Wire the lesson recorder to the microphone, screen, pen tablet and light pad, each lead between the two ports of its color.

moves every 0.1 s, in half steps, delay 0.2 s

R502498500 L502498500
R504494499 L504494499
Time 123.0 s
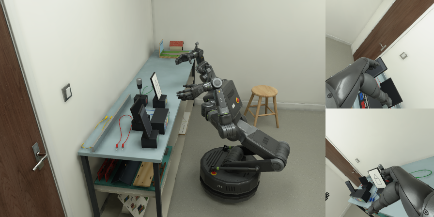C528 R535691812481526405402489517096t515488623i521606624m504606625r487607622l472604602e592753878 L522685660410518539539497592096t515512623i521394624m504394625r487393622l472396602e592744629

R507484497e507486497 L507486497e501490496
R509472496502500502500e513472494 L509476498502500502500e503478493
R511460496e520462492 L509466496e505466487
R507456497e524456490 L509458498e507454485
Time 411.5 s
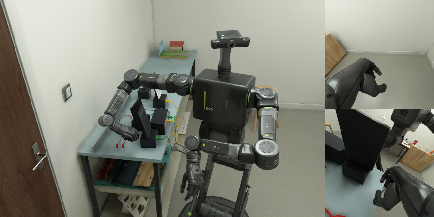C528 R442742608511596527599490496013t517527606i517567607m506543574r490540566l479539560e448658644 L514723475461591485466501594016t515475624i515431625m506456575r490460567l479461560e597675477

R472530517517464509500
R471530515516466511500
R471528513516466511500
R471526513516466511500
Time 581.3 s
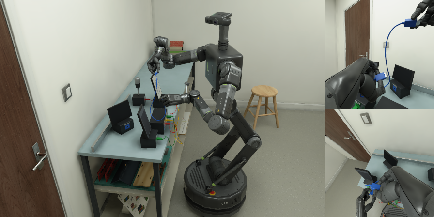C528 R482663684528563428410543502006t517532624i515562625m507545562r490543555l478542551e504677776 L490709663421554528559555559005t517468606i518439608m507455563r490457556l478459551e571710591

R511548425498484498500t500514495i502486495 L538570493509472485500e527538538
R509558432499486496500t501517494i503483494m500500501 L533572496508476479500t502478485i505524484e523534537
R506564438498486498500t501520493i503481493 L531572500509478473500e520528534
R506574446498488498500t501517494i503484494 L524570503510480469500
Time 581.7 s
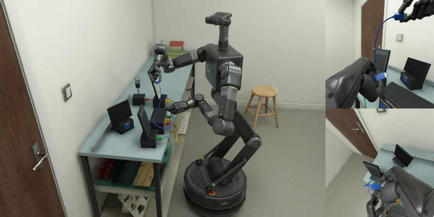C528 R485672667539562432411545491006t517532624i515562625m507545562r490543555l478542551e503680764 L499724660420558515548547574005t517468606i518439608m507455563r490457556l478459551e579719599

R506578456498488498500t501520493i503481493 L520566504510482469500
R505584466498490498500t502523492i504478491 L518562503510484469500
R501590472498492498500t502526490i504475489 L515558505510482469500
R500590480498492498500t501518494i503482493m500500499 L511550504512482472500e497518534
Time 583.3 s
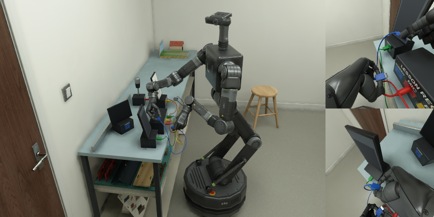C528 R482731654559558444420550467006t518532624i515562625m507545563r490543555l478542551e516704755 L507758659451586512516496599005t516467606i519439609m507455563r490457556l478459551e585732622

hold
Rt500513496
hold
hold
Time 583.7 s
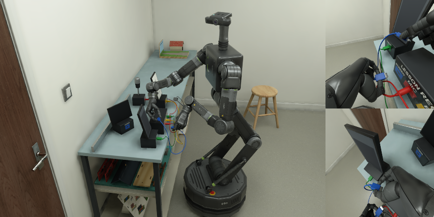C528 R482731654559558444420550467006t518532624i515562625m507545563r490543555l478542551e516704755 L507758659451586512516496599005t516467606i519439609m507455563r490457556l478459551e585732622

R499498504 L501498504
hold
hold
hold
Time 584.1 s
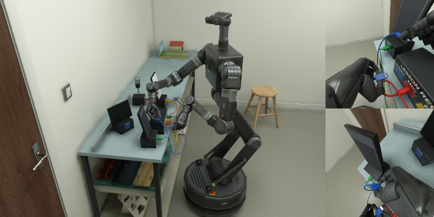C528 R482731654559558444420550467006t518532624i515562625m507545563r490543555l478542551e516704755 L507758660451586512516496599005t516467606i519439609m507455563r490457556l478459551e585732622

hold
R504508503 L487500504504498499500
R505518505 L472504509506494499500
R505524507498502500500 L466506510508492500500e473502521
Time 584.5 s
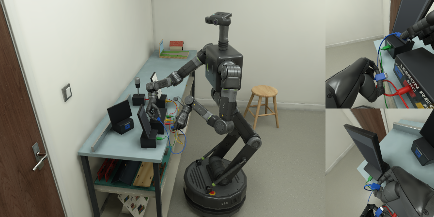C528 R482731654559558444420550467006t518532624i515562625m507545563r490543555l478542551e516704755 L506758660451586512515495599005t516467606i519439609m507455563r490457556l478459551e585732623

R503522507 L467506510508492500500e474500519
R501514504 L476504506504494499500
L487500504
L493498503t504475484i505526481
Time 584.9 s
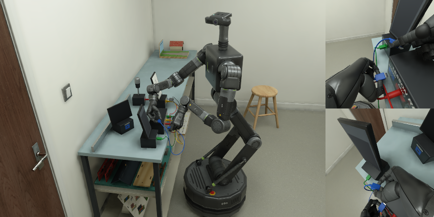C528 R482736655559558443420550467006t517532624i515562625m507545563r490543555l478542551e518706756 L499759662451586514510490599005t516467606i519439609m507455563r490457556l478459551e580732627

R502498500 L493498503
R502504500 L493498503
R502510502 L493498503
R502514502t499513496 L493496503500498500500
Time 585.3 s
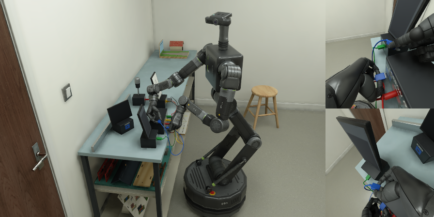C528 R482736655559558443420550467006t517532624i515562625m507545563r490543555l478542551e518707756 L498759662451586514510490599004t515467606i519439609m507455563r490457556l478459551e579732627

R500514502e500498502
R500514500e498498500 L497494504
R500516500t501516495i503485495 L497494504
R502518500t501519493i503482493l500500501 L497494504
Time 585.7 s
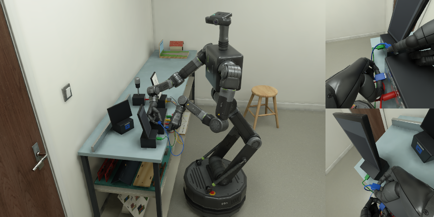C528 R482739655558558443419549468006t516532624i515562625m507545563r490543555l478542550e518706756 L497759662451586514509490599004t515467606i519439609m507455563r490457556l478459551e578732628

R502518500t502522492i504479492 L497494504
R504520499t502525490i504477490 L495496503500498500500
Rt502528488i504474489 L492498500
Rt503529487i502473487 L490498500500498502500
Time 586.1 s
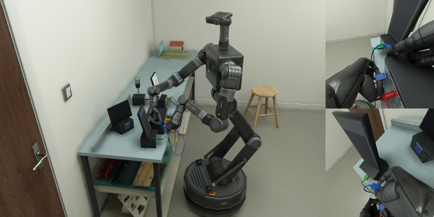C528 R482739655557560443418549469005t516533624i519562625m507545563r490543554l478542549e518707756 L498758663451586513508490599004t515467606i518439609m507455563r490457556l478459551e578732629

Rt504528488 L490500500
R505518497
hold
hold
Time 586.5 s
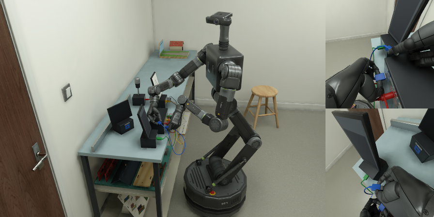C528 R482739656556560443418548470005t513534624i516562625m507545563r490543554l478542549e518707757 L497759663450586512508490599004t515467606i518439609m507455563r490457556l478459551e578732629

L496502499504500509500
L500504500509500516500
L500504500508500514500
R505520495 L498502500
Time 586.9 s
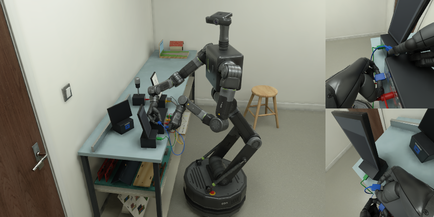C528 R482739656557560443418548470005t513534624i516562625m507545563r490543554l478542549e518707757 L497759663447584514508489599004t515467606i518439609m507455563r490457556l478459551e578733629

R503532494 L494500501500496502500
R503544494 L489498502500492500500
R503546494 L485498503500492500500
L481500502500494500500
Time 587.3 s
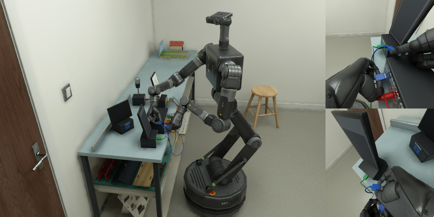C528 R482740656556561443417548470005t515533624i516562624m507545563r490542552l478542548e518707757 L497759663443581514506487599004t514467606i518439609m507455563r490457556l478459551e581733629

R508544491 L477500502500494500500
R512542490 L475498503500492500500
R516542489 L475498503500490500500e478500518
R521542486 L473498503500490500500
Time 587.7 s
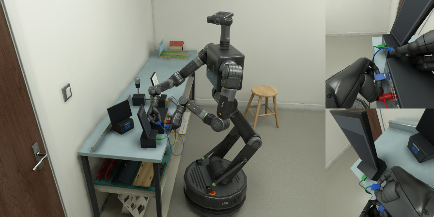C528 R482740657554563444416547472005t515533624i516561624m507545562r491542552l478541548e518706757 L496759664443581512502487599004t512466606i518438609m507455563r490457556l478459551e579733632

R527542485 L473498503500492502500
R530542483 L473498503500494502500
R532542482
hold
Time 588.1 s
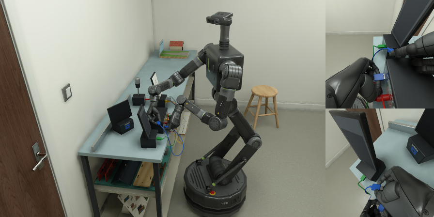C528 R481740657554564444416546471005t515533624i516562624m507545563r490542552l478542548e518706757 L494759665442581509497486599004t510465605i518438609m507455563r490457556l478459551e577733634

hold
hold
hold
hold
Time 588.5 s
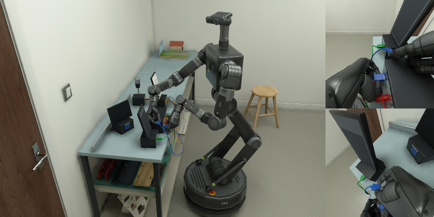C528 R481740658554564445416546471005t515533624i516562624m507545563r490542552l478542549e517706757 L493759666442581509496487599004t510466605i518438609m507455563r490457556l478459551e576733635

hold
L481498492498496500500
L477498493498496498500
L475496493500496490500
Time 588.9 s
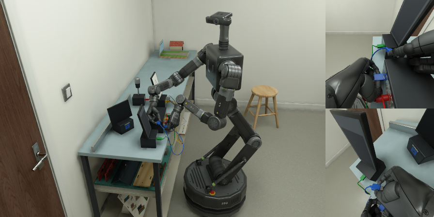C528 R481740658554564445416546470005t515533624i516561624m507545563r490542553l478542549e517706757 L493759666442581508496487599004t511466605i518438609m507455563r490457556l478459551e576733635

L475494493500496482500
L475496493498490487500
L478498496500486500500
L481500494500490512500
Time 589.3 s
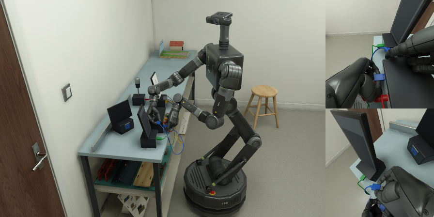C528 R481740658554564445416546470005t515533624i516562624m507545563r490542553l478542549e517706757 L492758666449586507492487599004t510466605i518438609m507455563r490457556l478459551e573733638

L483500493499496518500
L483502491499502518500
L485502491499504516500
L486504489499508516500
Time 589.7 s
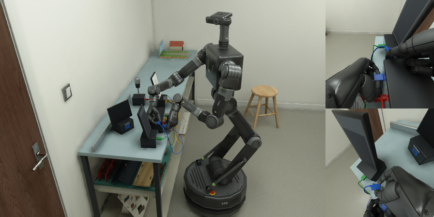C528 R481740657554564446416545469005t515533624i516562624m507545563r490542553l478542549e517706756 L492758666442582504488487598004t510466606i518438609m507455563r490457556l478459551e573733640

L486504487499510516500e508498471
L487504485498514508500
L487502483498518498500
L487498483498516489500
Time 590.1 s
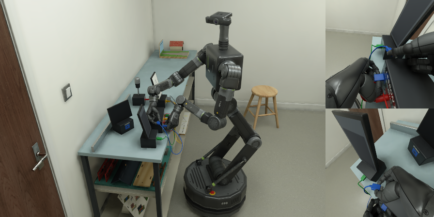C528 R481740657555564446416545469005t515533624i516562624m507545563r490542553l478542549e517706756 L491759667435576508496486599004t512467606i518439609m507455562r490457556l478459551e576733636

L487496483497510483500
L487496485498502481500
L486494487497494483500
L488496489499486496500
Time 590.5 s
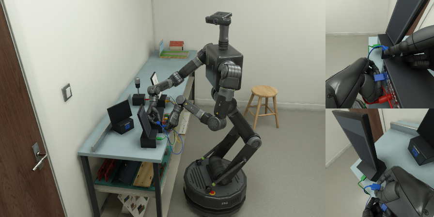C528 R480740657555564446416545469005t515533624i516562624m507545563r490542553l478542549e517706756 L491759666443581513504487599005t512467606i518439609m507455562r490457556l478459551e576733632

L488500489500484510500
L488500489500488512500
hold
hold
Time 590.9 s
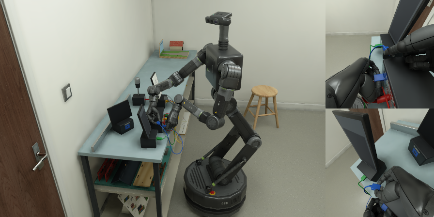C528 R481740657555564446416545469005t515533624i516562624m507545563r490542553l478542549e517706756 L491759667443582508496487599005t511467606i518439609m507455562r490457556l478459551e574733636

hold
R520520494496500491500 L495498493500506500500t506484492i503518490
R506498501498500498500 L502496498500512500500t501497499i501504499
R500490502496502499500 L502496500500516500500t500501500i500499500e502498478
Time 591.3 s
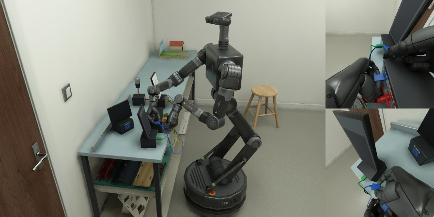C528 R481740657555564446416545469005t515533624i516562624m507545563r490543554l478542550e517706756 L491759667442581508495487599005t512467606i518439609m507455562r490457556l478459551e574733637

R500484500 L502498500500514500500t499501499
R500486502t502522492i503480493 L502498500500512500500t499502499i499498499
R502488502496502497500t502513495i502488496m500500499 L502498500500510500500t499502500i500498500
R502492502t502512496i502489497 Lt501505500i499494499m500501503r500502502l500501501
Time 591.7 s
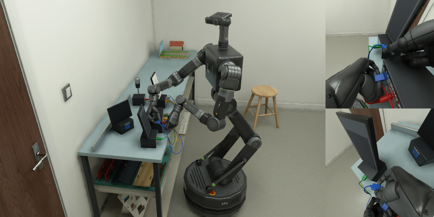C528 R481738657555564446416545468005t515533624i515562625m507545563r490543555l478542551e517706758 L492758667443581514506487599008t512470607i518437609m507455562r490457556l478459551e575733633

Ri502488496 L502500500t503505501i499495499m500501506r500501503l500501503
Lt505506500i499498499m500500507r500502507l501503504
Lt506505500m500500506l501501506
Lm500500506
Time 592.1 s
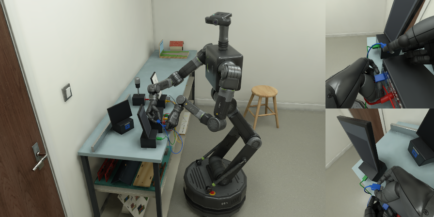C528 R481737657555563445416545469006t515533624i515562625m507545562r490543555l478542551e517706758 L492758667443581516508487599013t514473607i517432608m507456568r490459559l478460554e576733631

Lt503504500r500500502l500500502
Lr500500502l500500502
Lt500502500m499500502r500500502
Lm499500502r500500502
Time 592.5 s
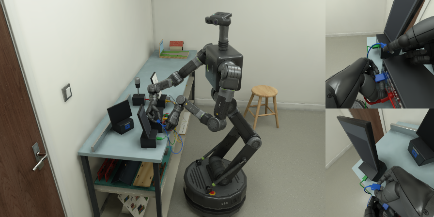C528 R481737657555563445416545469006t515532624i515562625m507545562r490543555l478542551e517706758 L492758667443581516508487599016t519476606i517433608m507457573r490460563l479461558e576733631

R500500502 Lt498500500
Lm500500502
Lm500500502
Lt497499501m500499502
L500498500t497503501i500497500m500499502
R502496502 L504490501t497504500
R502492502 L508476500500500500500t497504500
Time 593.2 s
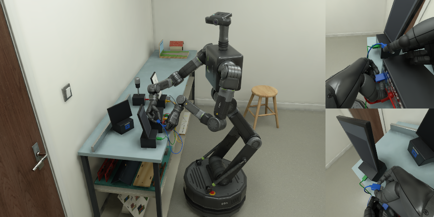C528 R481737657555563445416545469006t515532624i515562625m507545562r490543555l478542551e517706758 L492758667443581516508487599016t519476606i517432608m506457574r490460566l479461559e576733632

R502488502t500512496m500500501 L513456498t499501500
R502484502 L519442498t501498500m500500499e491496494
R502478500 L523436496e489494494
R500478500 L522442494500504500500e492494488
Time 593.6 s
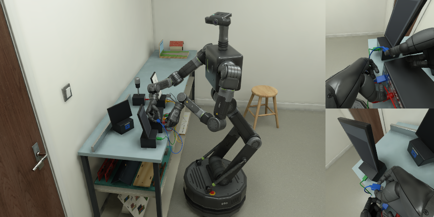C528 R481735658555563445416545469006t514532624i515562625m507545562r490543555l478542551e517705759 L494750667443581516508486599021t516479607i517430608m506456575r490460566l479461559e575732631

R498484502 L514456489502510498500e503498484
R498488502500502500500 L508464481503518496500e516500481
R495488503 L507460475505526497500e518498471
R495484505498502502500 L508450471505534497500
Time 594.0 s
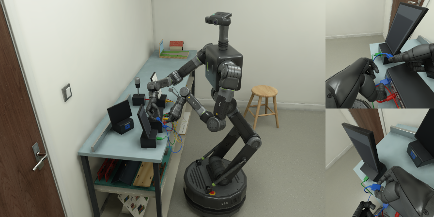C528 R480732658555563445416545469006t514532624i515562625m507545563r490543555l478542551e516704759 L497741665445581519513485598019t517477606i517430608m506456575r490460566l479461559e574732629

R494484511497502504500 L506444471505538497500
R493484513497504504500 L501444476503536496500
R493486515499504504500 L497454485502530498500
R495488515499504504500 L495464493500524500500
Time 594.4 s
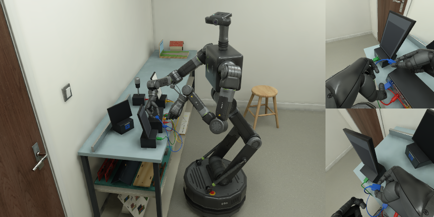C528 R479729659552563443415543470006t514532624i515562625m507545563r490543555l478542551e516704761 L498730659455582536538481591019t517477606i517430608m506456575r490460566l479461559e576729618

R495490517499504504500 L497468495500522500500e484480466
R495488526497506506500 L490460498500524500500e471474462
R493482537495508507500 L481452504498532500500e459470468
R492480551494512511500 L470446517496538501500e449470482
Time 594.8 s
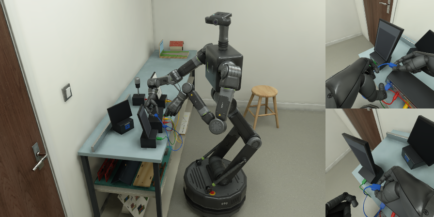C528 R477727662549564441413541472006t514532624i515562625m507545563r490543555l478542551e516704763 L498724658461582542551481584019t517477606i517430608m506456575r490460566l479461559e574726614

R490478563493514513500 L464448530493540503500e442470493
R493482570493516515500 L458454539491538502500
R494482572493516515500 L456460547489538504500
R496486571493516515500 L455468552489538504500
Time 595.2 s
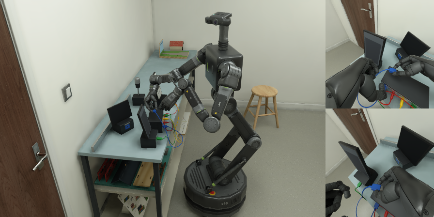C528 R474723674536566434407531480006t514532624i515562625m507545563r490543555l478542551e520705777 L490713663474584548573485566019t517477606i517430608m506456575r490460566l479461559e561719610

R498486571493516515500 L458478557489538504500
R503490560493514513500t502512497e535502560 L465486554491536504500
R503494545496510509500 L475494544491528502500
R504496531497508507500 L483498533493522503500
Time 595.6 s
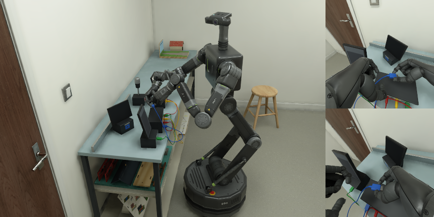C528 R473721686523565428403522488006t514532624i515562625m507545563r490543555l478542551e526707787 L482709673484587547587490548019t517477606i517430608m506456575r490460566l479461559e552715612

R505496527497508506500 L486500530495520503500
R506496530497508507500 L485502536495524503500
R509498536497508507500 L485508546493530503500
R508500540497508507500 L484512550491534502500
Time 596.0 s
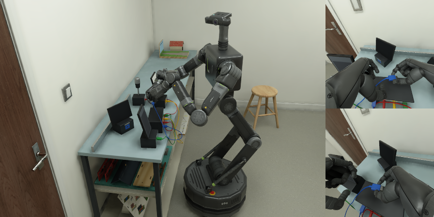C528 R473721693515564425402516494006t514532624i515562625m507545563r490543555l478542551e531707795 L478709680490589545594494533019t517477606i517430608m506456575r490460566l479461559e546712615

R509500536497508507500 L487514548492532500500
R509502526497506506500 L488512539494526501500
R507500518497504506500 L493508527496518501500
R506500509 L497504516498512502500
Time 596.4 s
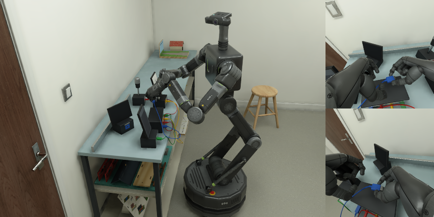C528 R474721701507563423401511499006t514532624i515562625m507545563r490543555l478542551e537708801 L475712690500591541599495511019t517477606i517430608m506456575r490460566l479461559e541709619

hold
hold
hold
hold
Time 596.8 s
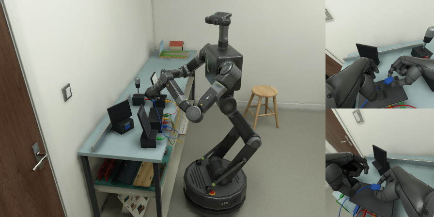C528 R475721703505562422400509500006t515532624i515562625m507545563r490543555l478542551e540708804 L474713693502592539600496504019t517477606i517430608m506456575r490460566l479461559e540708621

hold
R503496496 L505498497
hold
L503498496
hold
R502498498500502500500
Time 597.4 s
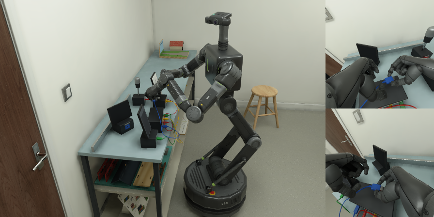C528 R475721703506562422400509500006t515532624i515562625m507545563r490543555l478542551e540708804 L474713693502592540600496504019t517477606i517430608m506456575r490460566l479461559e540709621

hold
L503512505500498500500
L505536515498496502500
L506550520496496501500e513516509
L504544519
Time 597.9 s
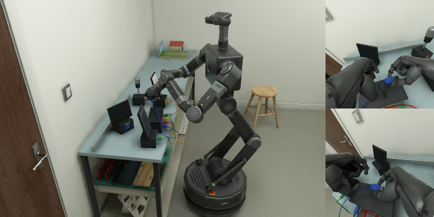C528 R475721702505562422400509501006t515532624i515562625m507545563r490543555l478542551e540708803 L474714693502592539600496504019t517477606i517430608m506456575r490460566l479461559e540709621

L504532513
L502524509
L503514505
L503508505
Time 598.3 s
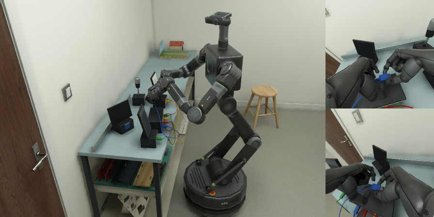C528 R475721703505562422400509501006t515532624i515562625m507545563r490543555l478542551e540708803 L475723697501593538600497506019t517477606i517430608m506456575r490460566l479461559e542712623

L502504502
Lm500501500
hold
hold
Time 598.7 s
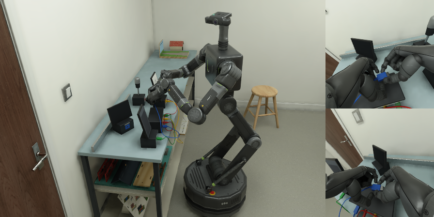C528 R475721703505562422400509501006t514532624i515562625m507545563r490543555l478542551e540708803 L475726698501593538600497506019t517477606i517430608m506456574r490460566l479461559e543713623

Lt500495500i500505500
hold
Li500505500
Rt504513496 Li501506500
